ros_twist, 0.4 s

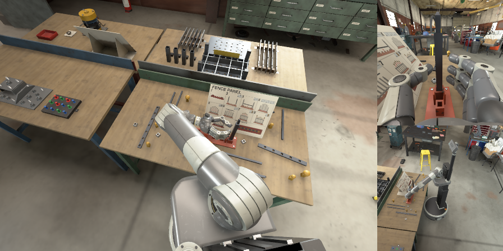R 490 -182 155, -47 -88 -1, -88 47 -6, 34, tips 0 -30 176, 30 28 178, 0 28 178, -30 28 178. Base. Head -10 58. Camera 8 145 1051, 52 -9 -85, -17 -98 0

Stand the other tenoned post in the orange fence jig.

twist: {linear: {x: -0.071, y: 0.133, z: 0.068}, angular: {x: -0.37, y: -0.62, z: -0.57}}
gripper: {position: 0.035}
thumb: {thumb_x: 0.000, thumb_y: 0.000, thumb_z: 0.000}
index: {index_x: 0.000, index_y: 0.000, index_z: 0.000}
middle: {middle_x: 0.000, middle_y: 0.000, middle_z: 0.000}
ring: {ring_x: 0.000, ring_y: 0.000, ring_z: 0.000}
cmd_vel: {linear: {x: 0.000, y: 0.000}, angular: {z: 0.000}}
head: {pan: 0.00, tilt: 0.00}
